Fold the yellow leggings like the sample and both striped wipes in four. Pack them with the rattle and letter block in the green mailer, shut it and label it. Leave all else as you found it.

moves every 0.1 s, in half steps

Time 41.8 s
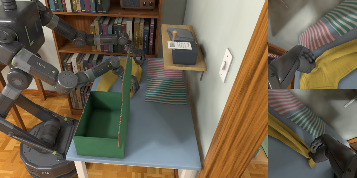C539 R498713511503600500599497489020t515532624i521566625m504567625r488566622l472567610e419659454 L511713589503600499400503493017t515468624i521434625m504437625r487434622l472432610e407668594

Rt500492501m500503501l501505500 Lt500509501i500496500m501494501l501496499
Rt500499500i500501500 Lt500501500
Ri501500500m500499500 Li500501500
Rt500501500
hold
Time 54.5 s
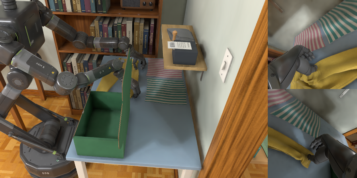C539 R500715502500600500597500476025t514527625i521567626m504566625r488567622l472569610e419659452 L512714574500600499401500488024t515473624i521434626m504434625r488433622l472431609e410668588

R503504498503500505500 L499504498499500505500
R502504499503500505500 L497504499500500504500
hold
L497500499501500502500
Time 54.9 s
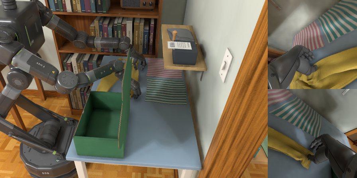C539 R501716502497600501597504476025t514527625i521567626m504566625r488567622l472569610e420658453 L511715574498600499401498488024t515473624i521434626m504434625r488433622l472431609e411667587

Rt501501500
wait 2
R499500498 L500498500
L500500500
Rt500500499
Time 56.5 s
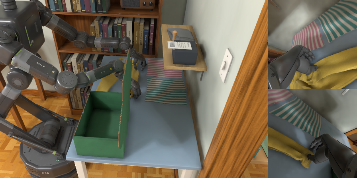C539 R501716502497600501597503476024t515528625i521566625m504566625r488567622l472569610e420658453 L512716574497600499401497488024t515473625i521434625m504434625r488433622l472431609e411667587

Rt500499500 Lt500500499
Rt500501500i500498500m500498500r500498500l500499500 Lt500498499i500501500r500502500l500502500
Rt500505499m500499500r500494500l500495500 Li500502500m500501500
Rt501511497i500495498m500498499 Lt500497500i500503500m500503500r500503500l500503500
Rt502520494i499490497m500496499r500496500l500496499 Lt500497500m500501500r500505500l500505500
Rt502522492i499488496m500494498 Lt501487497i500508498m500503499r500505500l500505500
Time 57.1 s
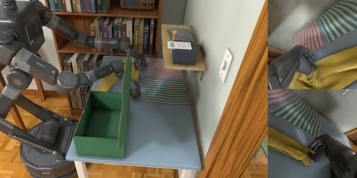C539 R501716502497600501597503476009t516539622i521561624m504564624r488561622l472564609e420658453 L512716574498600499401497488020t515470624i521435626m504436625r488437622l472435609e411667587

R500500500r500499500l500499500 Lt502477492i499513496m500506498r500505500l500504500
Rt501513495i500492498m500496499r500498500l500498500 L497500499t502482493l500503500
Rt501512495 Lt502487495i500507498m500505499r500503500
Rt501511496r500497500l500497500 Lt501497500i500504499m500502500l500502500
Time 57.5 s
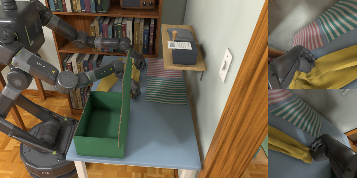C539 R501716502497600501597503476000t517545620i521559624m504560623r488560622l472562609e420658453 L511716574497600499401497488000t516454619i520443623m504441623r488441622l472439609e411667587

Rt501513494i500490497m500496499 Lt501492497i500507497m500503499r500502500l500502500
Rr500498500l500498500 Li500509497m500503499r500503500l501503500
R497500499t502519490i499486495m501494498r500498500 Lt502489495i499510496m500504499
Rl500498500 Lt502491496l500502500
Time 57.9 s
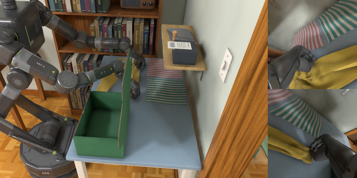C539 R501716502497600501597503476000t517545621i521558624m504557623r488557622l472559609e420658453 L512716574497600499401497488000t515451618i521444624m504445623r488445622l473443609e411667587

Rt503527484i499481492m501493497 Lt504483491i499515494m500505498r500501500l500502500
Rt504528484i499480492r500499500 Lr500501500
Rt504529482i499479491m500493497 Lt505478487i499519492m501507497
Rt504529482i499478490m500492497r500498500l501499500 Lt505477486i498520491m501507497r500502500l500501500
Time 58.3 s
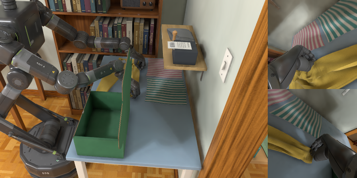C539 R501716502497600501597503476000t515546620i517559624m504556623r488555622l472557609e420658453 L511716574497600499401497488000t515448618i522445624m504446623r488446622l473445609e411667587

Rt506530482i502477490l501498500 Li497521490m501508497r500502500l500502500
Lt500510506i499502501m500500502r500505500l500505500
Rl500499500 Lr500505500l500505500
Rt504530481i499475489m500492496r500499500l500499500 Lt500507505i499504500m500502501r500505500l500504500
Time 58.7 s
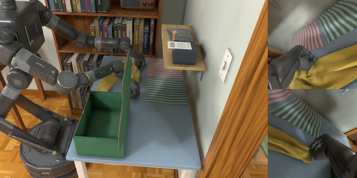C539 R501716502497600501597503476000t517547621i521560625m504554623r488554622l473556609e420658453 L512716574497600499401497488000t514454622i521445626m504447625r488451622l472449609e411667587

Rm500492497 Li500506499m500503501
Lt501499501i500507499m500504500
Rr500499500l500499500 Lt501497501m500505500
Lt501493498i499506498m500503499
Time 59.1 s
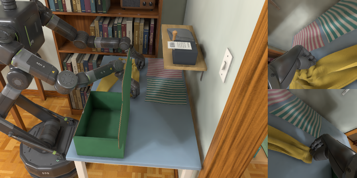C539 R501716502497600501597503476000t516547621i520559625m504553623r488553622l473555609e420658453 L512716574498600499401497488000t515456625i522447626m504449626r488453622l472451609e411667587

Rt505531481 Lt503477489i498516493m500508496
Lt506460478i496526488m501514493
Ri499474489 Lt507457474i495527486m502515492
Rm501492496r500499500l500499500 Lt507463477
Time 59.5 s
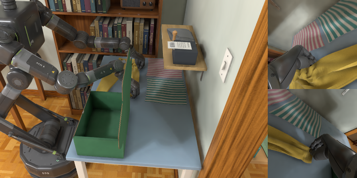C539 R501716502497600501597503476000t517548621i522559626m504553623r488552622l473554609e420658453 L512716574497600499401497488000t513446622i522451625m503451625r488453622l472451609e411667587

Rt504531480
Rm501492496r500499500 Lt508465477i496525486
Rt503531480i496474488l500499500 Lm503513493
hold
R499498498500500500500 L497498499
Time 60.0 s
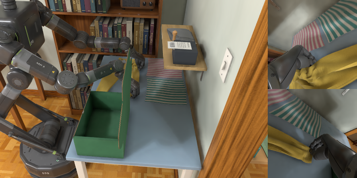C539 R501716502497600501597503476000t517548621i522559626m504552623r488551622l472553609e420658453 L512716574497600499401497488000t513445621i522451625m503452625r488453622l472451609e411667587

R499498498 L499498498
Ri497473488
hold
Rr500499500
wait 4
L499490498
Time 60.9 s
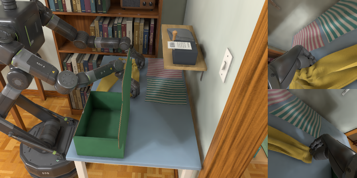C539 R501716502497600501597503476000t517548621i522559626m504552623r488550622l472552609e420658453 L512716574497600499401497488000t514445621i522451625m503452625r488453622l472451609e411667587

L500484500
L502478499
L502478499t507467478i496524487r500499500
L502480499500502500500t505480488i497514493m501505496r499494500l499495501
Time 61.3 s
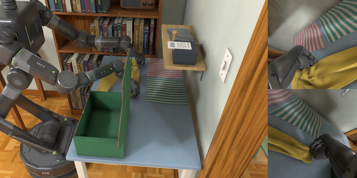C539 R501716502497600501597503476000t517548621i522559626m504552623r488550622l472552609e420658453 L512713574497600499401497488000t514444621i522451625m503452626r488453622l472451609e412666587

L499484503502504499500t502508500i500496499m500490499r499487500l498487501
L499486503501504497500t502523503i498481501m500484500r499480500l500481500
L497488502501504497500t500530504i498480501m500482501r500484500
L498488501499504498500t500531506m500486502r501490500l501493499
